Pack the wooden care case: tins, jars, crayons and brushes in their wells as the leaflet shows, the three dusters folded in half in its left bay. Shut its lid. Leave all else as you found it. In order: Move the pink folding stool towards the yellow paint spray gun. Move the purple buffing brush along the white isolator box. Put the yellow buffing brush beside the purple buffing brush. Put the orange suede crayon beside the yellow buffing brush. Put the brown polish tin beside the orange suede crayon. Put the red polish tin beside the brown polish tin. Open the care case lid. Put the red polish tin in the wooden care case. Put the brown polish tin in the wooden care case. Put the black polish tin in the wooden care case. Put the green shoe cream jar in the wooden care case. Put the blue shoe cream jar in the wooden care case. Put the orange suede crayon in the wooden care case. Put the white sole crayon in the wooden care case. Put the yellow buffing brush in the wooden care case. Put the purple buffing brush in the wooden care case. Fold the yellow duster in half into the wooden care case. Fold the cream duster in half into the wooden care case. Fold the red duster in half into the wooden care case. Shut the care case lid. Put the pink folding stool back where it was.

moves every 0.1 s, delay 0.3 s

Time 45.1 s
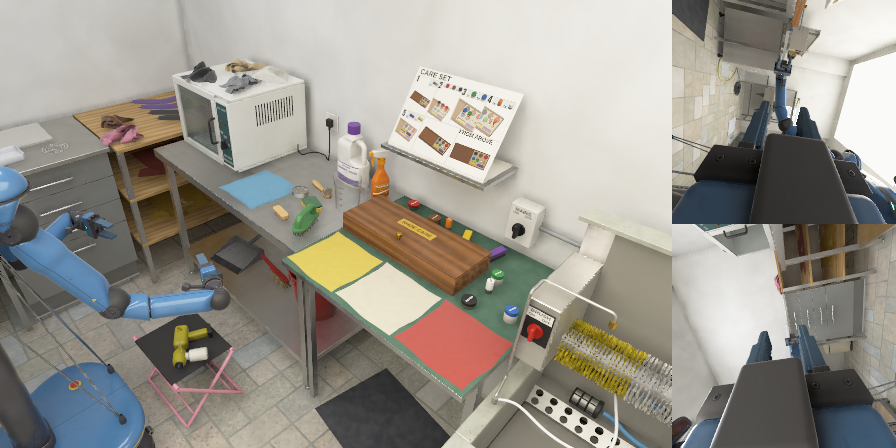C534 R375771600452500588500600500040e330751523 L276771646590500457500400500040e215760592

R499480499e500480500 L500480500e500480500
R500479500e500480500 L500480500e500480500
R500479500e500480500 L500480500e500480500
R500481500e500480500 L500480500e500480500
R500481500e500480500 L500480500e500480500
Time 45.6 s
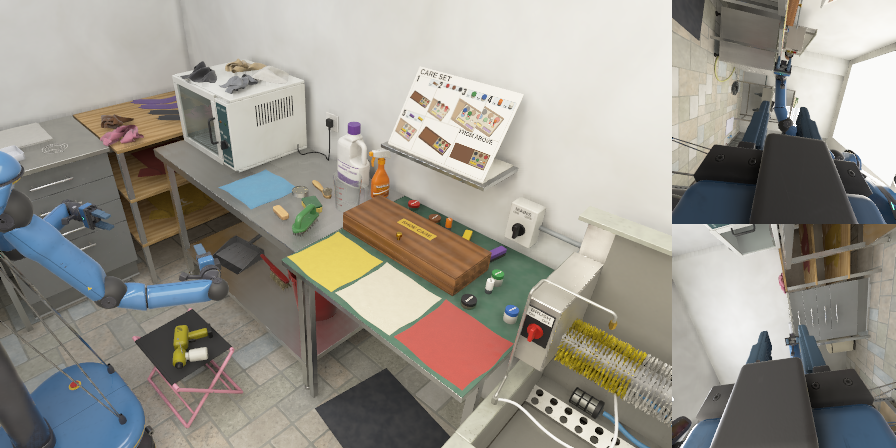C534 R375760600452500588500600500040e330740523 L276760646590500457500400500040e215749592

R500480500e500480500 L500480500e500480500
R500480500e500480500 L500480500e500480500
R500480500e500480500 L500480499e500480500
R500481500e500480500 L500481499e500480500
R500484500e501479500 L500485500e500480501
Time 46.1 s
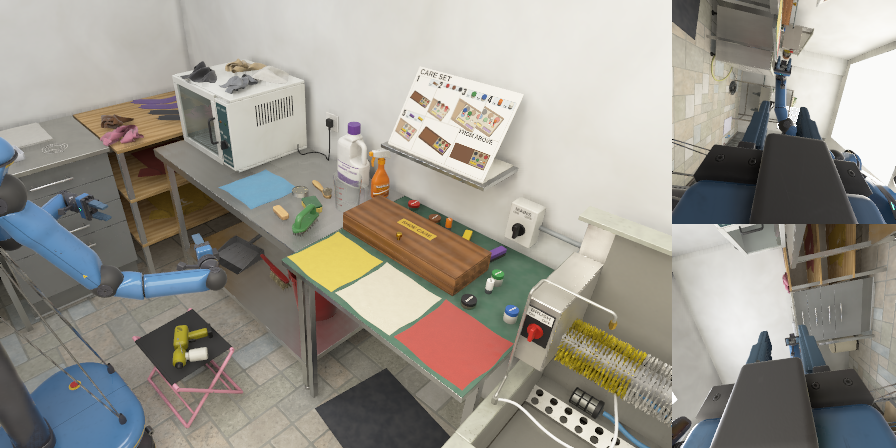C534 R375750600452500588500600500040e330731523 L276750646590500457500400500040e215740592

R500490500e502484500 L499490500e500485501
R500495500e501492500 L499495500e500493500
hold
hold
hold
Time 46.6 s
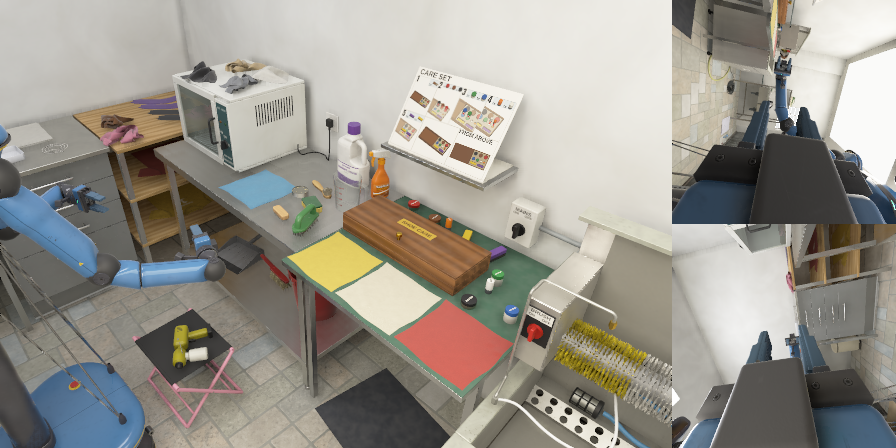C534 R375741600452500588500600500040e330720523 L276741646590500457500400500040e215730592

R496503501497499498540 L503502499502501503510
R492507502493497496500 L507505499505503506500
R490511503489495494500 L510508499507504509500
R489513504486494493500 L511510499507505512500
R488514503485495492500 L510511499508505512500
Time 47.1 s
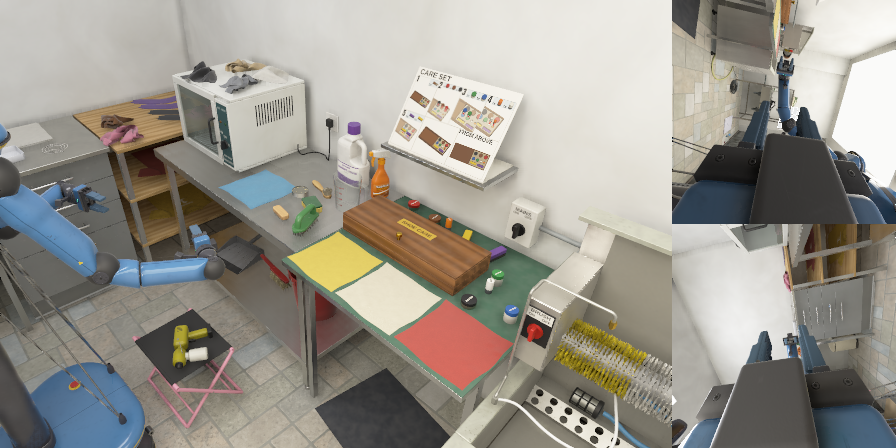C534 R374742600451504587502600497040e330720523 L277742645590504456503400498040e215730592

R490514501486496492500 L509510500509505512500
R491513499486496492500 L508510501509504512500
R492513498485496492500 L507509502509504512500
R494512497485498491500 L507509503509503511500
R497511496486499491500 L506508504510503511500
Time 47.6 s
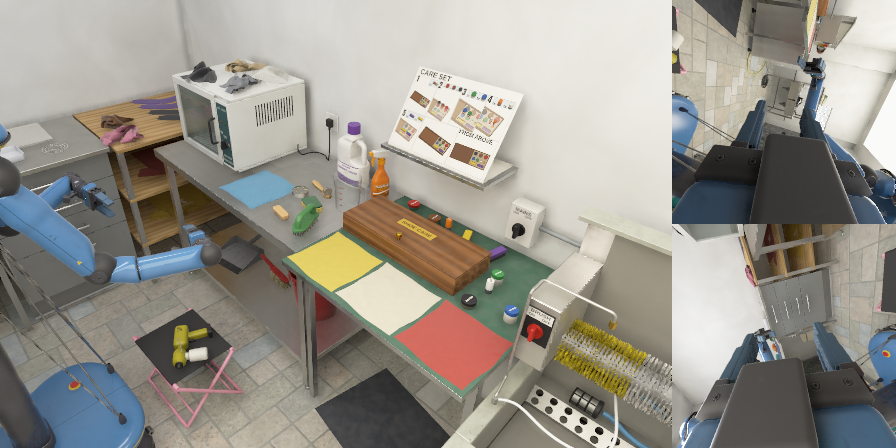C534 R368749602446532578517595472080e327721524 L283747645582530450524405482050e216729596

R499509495486499491500 L506507505510503511500
R500508495486500490500 L505506505510503511500
R501507494486501490500 L505505506511502511500
R503505493486502490500 L505504508512502510500
R505503491487502489500 L505502509512502510500
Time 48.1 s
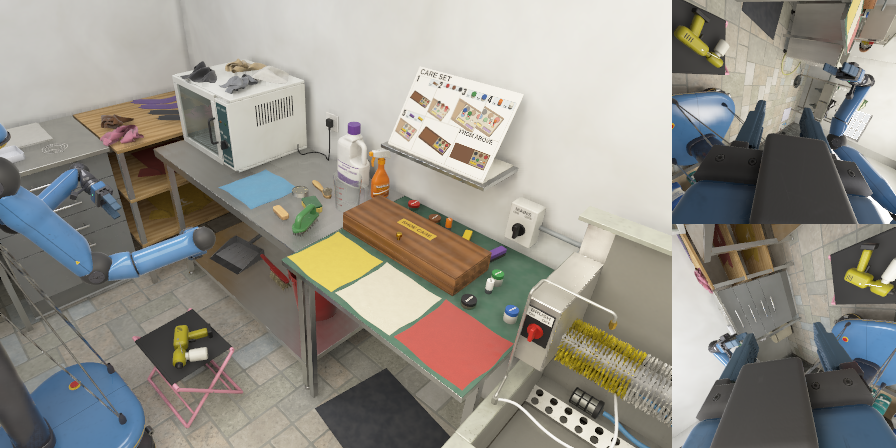C534 R366756600452561563534579449080e324722526 L286752647569555453541417464050e219729600

R505502491488503489500 L504501510511501510500
R507500490488504489500 L504499511512501510500
R508497490488505489500 L505497511512501509500
R509494490489506489500 L505496511512500509500
R509493489489506489500 L504495512513500508500
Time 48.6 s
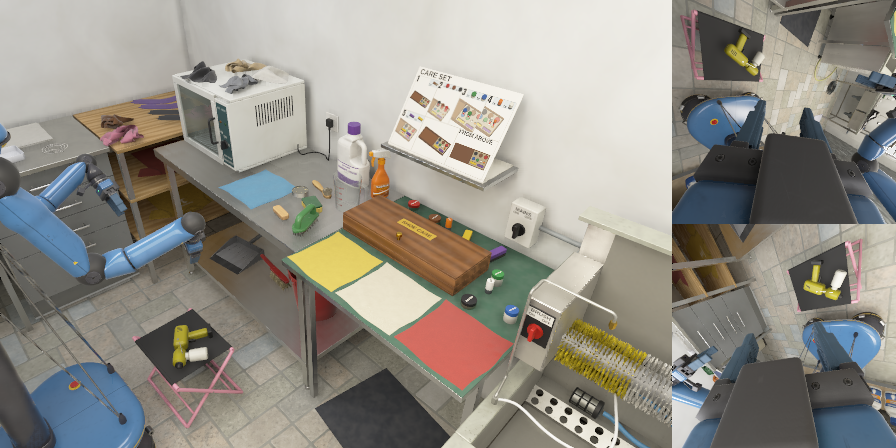C534 R368758595470583547545556430080e319724526 L289754652555576466555436446050e222728602

R509491488490507488500 L505492513513500508500
R509489488491508488500 L505490513513499508500
R509487487491508488500 L505488513514499507500
R509484486492509488500 L505486513514499506500
R509483486493510488500 L506484513514498506500
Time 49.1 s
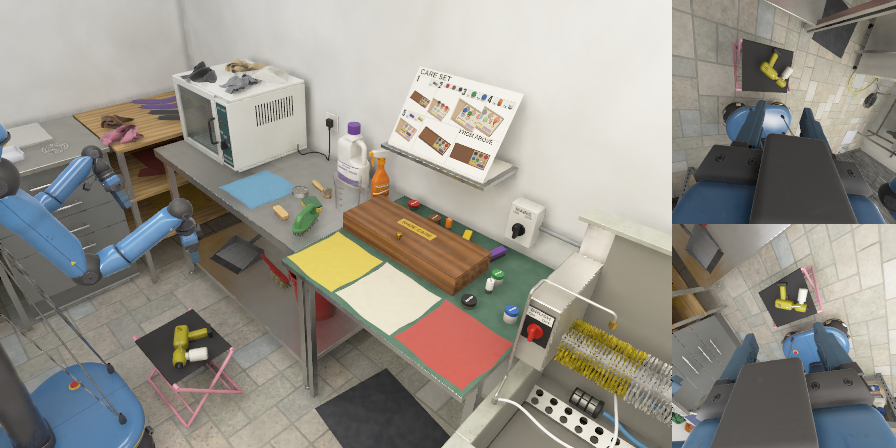C534 R374754588498596529544527414080e315725527 L292750660539591488564464432050e227727605

R508482486493510488500 L505482513514497506500
R507482487494509489500 L505482511513497505500
R506482488495508490500 L505483509511498504500
R504485490497507492500 L504485508509498503500
R503489492498505494500 L502489506507499503500
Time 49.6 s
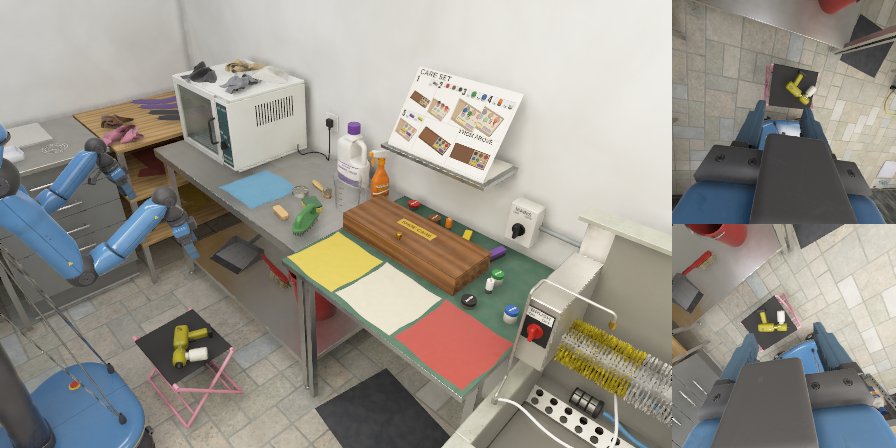C534 R379744581523596514531507405080e312726527 L294742667528595514570490429050e232726606

L501494503
R500499499499501499500 L500498501501500500500
hold
hold
hold
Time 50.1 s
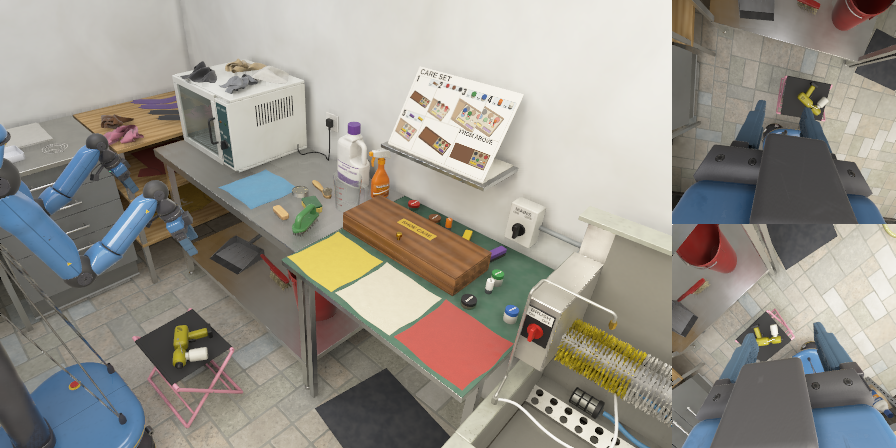C534 R380740578533594509524501403080e310726527 L296737670524594524571500430050e235725607

B500496500
B501490501
B501483502
B501476503
B501469503
R502500498 B502463503
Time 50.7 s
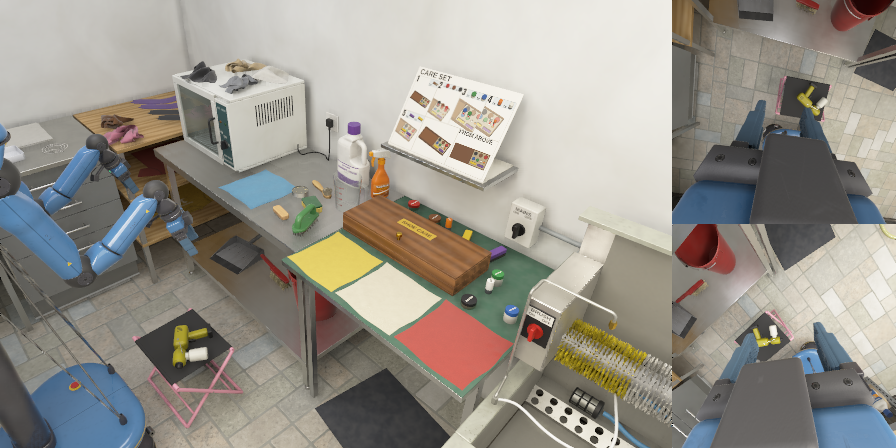C534 R381739577534594508524500403080e312726526 L296737669525594524571500430050e236725605

B503458504
L501499499 B503453505
B503449505
B503445505
B503442506
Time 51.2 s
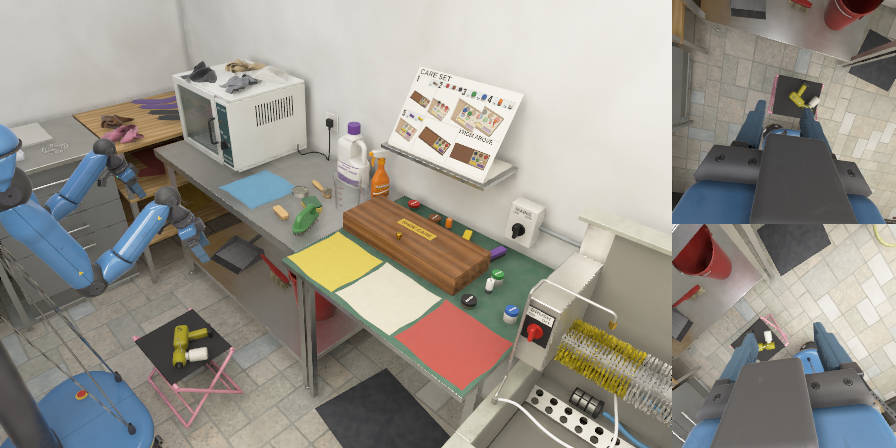C534 R396739565533594509525500403080e329726512 L310737656524594525572500431050e252725590

B503439507
B504437506
B504436506
B504436506
B504437507
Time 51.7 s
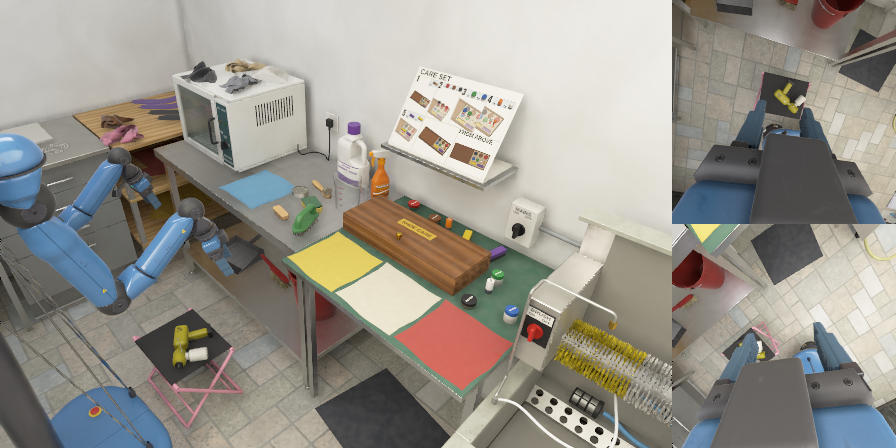C534 R417740550533594509527500404080e349726496 L329737638524594525573500432050e271725573

B504439506
B503441506
R499499500 B503443506
B503446506
B503450505
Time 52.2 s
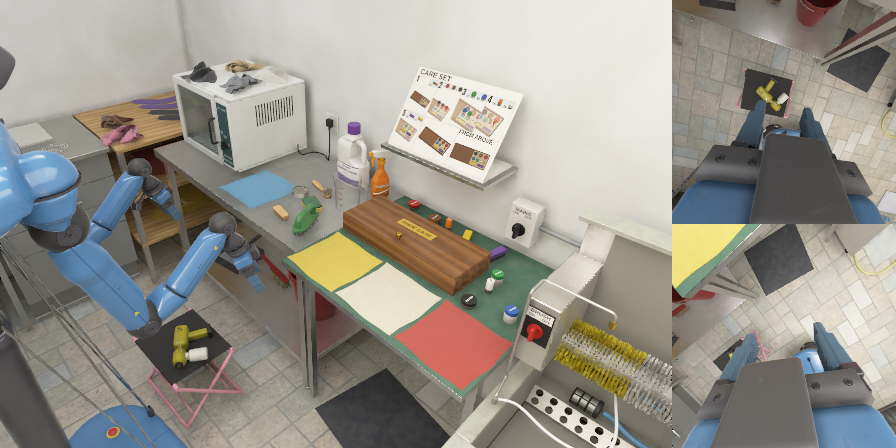C534 R446740529533594510530500404080e382726472 L356737616523594526575500434050e301725547

B502455504
B502461504
B502467503
B502473503
B501479502
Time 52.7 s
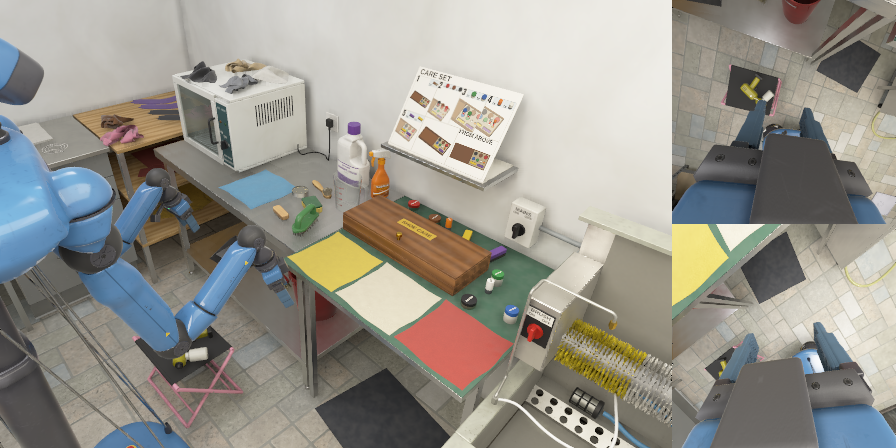C534 R466740516532594511531500405080e399726460 L374737601522594526576500435050e318725533

B501486501
B500493501
B501498501
B503498503
B507496505
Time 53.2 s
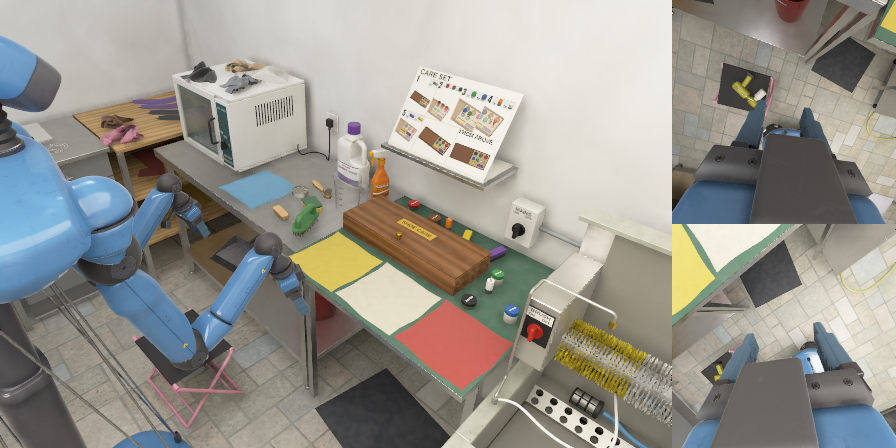C534 R476740509532594511532500405080e411726452 L384737593522594527577500436050e328725525

B511492508
B515489511
B519487513
B522485515
B524483518
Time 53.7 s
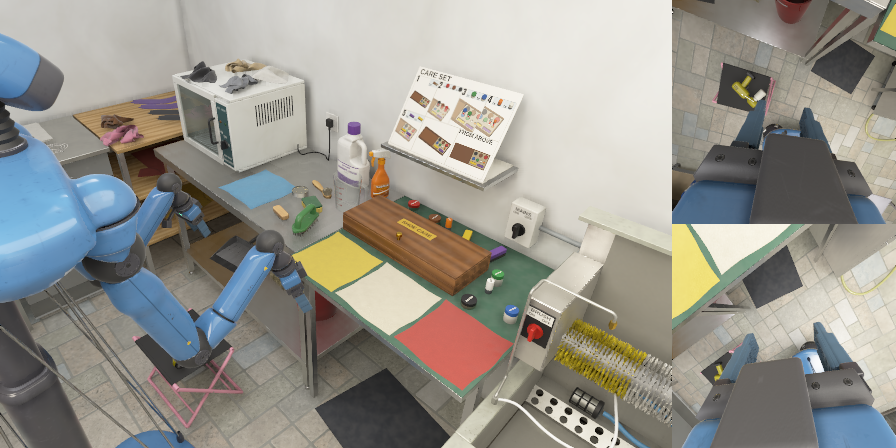C534 R478739513533594512534500406080e416726455 L384737595522594527578500438050e332725526

B526482521
B529481522
B532479523
B534477524
B535476526
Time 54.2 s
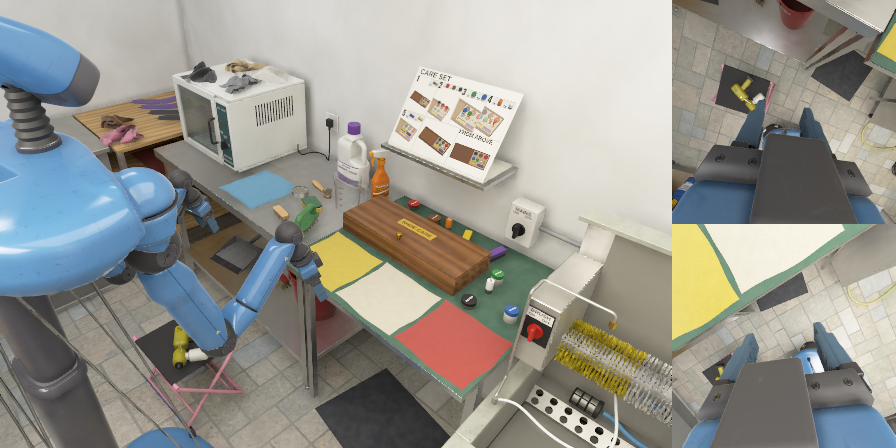C534 R490739527531594514540500409080e432726466 L390737602520594528582500443050e343725530

B536475527
B537475528
B538475528
B538475528
B538474528
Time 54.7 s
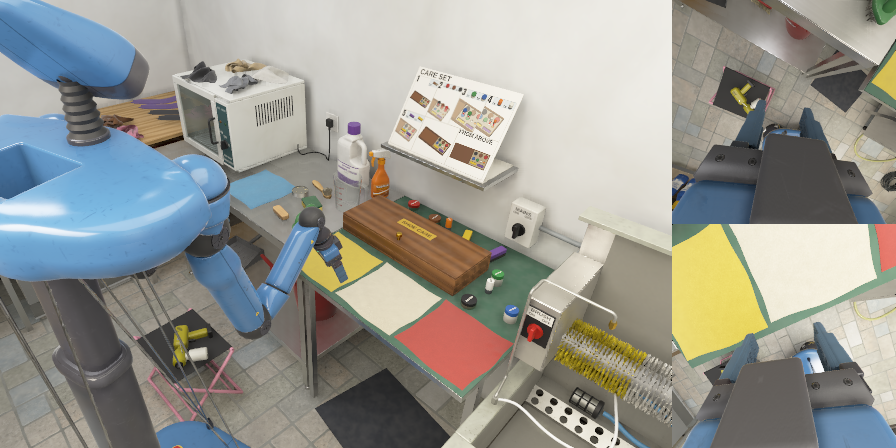C534 R503740546530594517548500412080e448726479 L397737613517594530587500451050e354725536

B538475528
B537475527
B536476526
B534477525
B532478524
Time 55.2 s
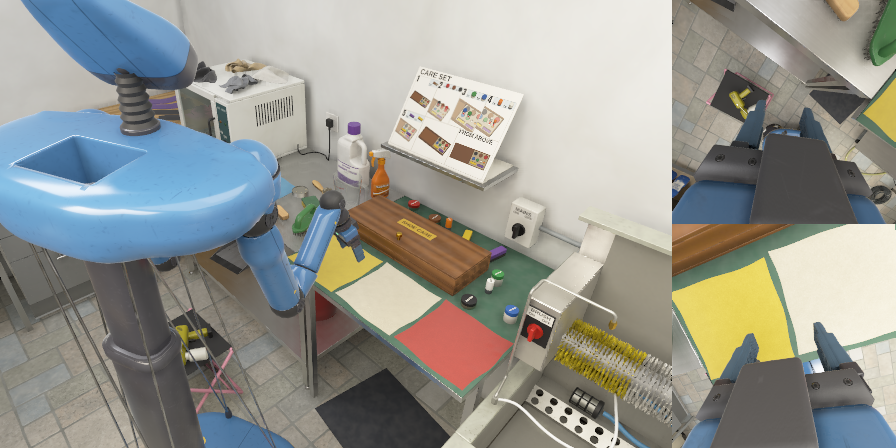C534 R515740572528594520558500418080e469726499 L403737626514594532592500460050e369725545

B530480522
B528481521
B525483519
B522485516
B518487514
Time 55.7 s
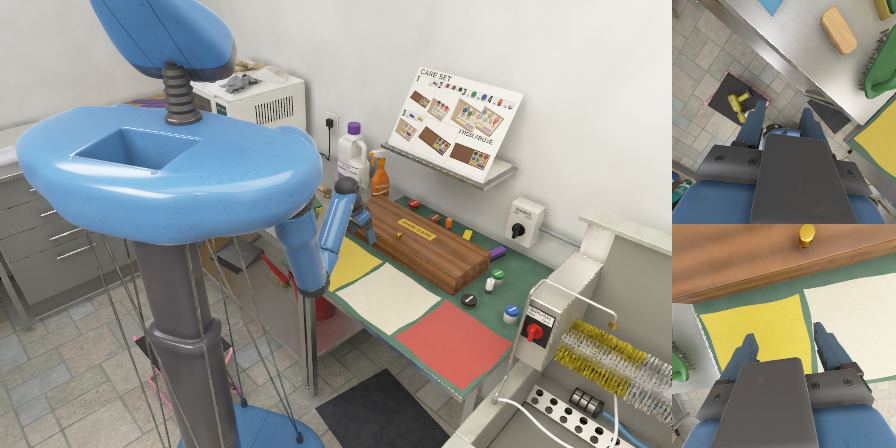C534 R524740595526594522565500424080e485726518 L407737639511594533595500469050e381725555

B515489512
B512492509
B509494506
B505496504
hold
